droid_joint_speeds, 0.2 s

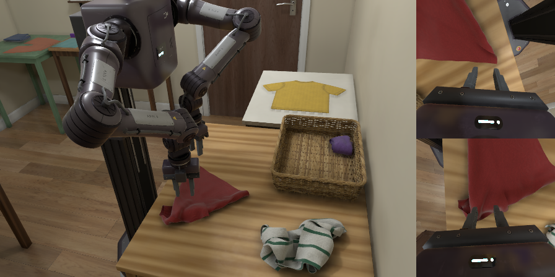R joints 68 67 -115 129 -56 -34 36, 248 -238 85, 0 0 -100, 95 30 0, 36. L joints 82 -3 -127 115 -59 -22 85, 204 -3 83, 0 0 -100, -86 51 1, 36. Torso joints 816. Base. Camera 621 -984 820, -29 79 -54, 95 30 -8

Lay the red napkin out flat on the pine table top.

[0.03, -0.18, 0.05, -0.07, -0.10, 0.06, -0.02, 0.67, 0.04, -0.02, -0.04, 0.00, 0.09, 0.01, -0.36, 0.67, 0.000, 0.000, 0.000, 0.00]
